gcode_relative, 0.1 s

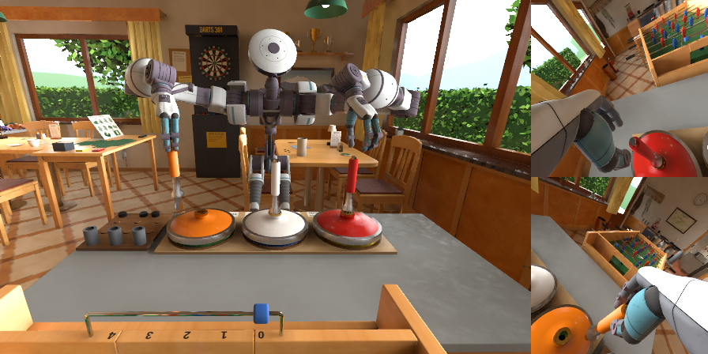R 730 -343 360, 0 -1 -100, 95 30 0, 22, tips 22 36 153, 30 78 154, 6 79 155. L 679 293 358, 0 1 -100, -91 -41 0, 50, tips 22 -23 153, 30 -93 154, 6 -93 154. Base. Camera 1563 -43 505, -96 1 -29, 1 100 1

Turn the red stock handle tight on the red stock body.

T1 G91 G1 X-1.0 Y10.0 Z-2.7 A0.1 B-0.4 C1.7 S7.4
T2 G91 G1 X0.5 Y-2.3 Z-2.4 A0.0 B-0.2 C0.7 S49.8
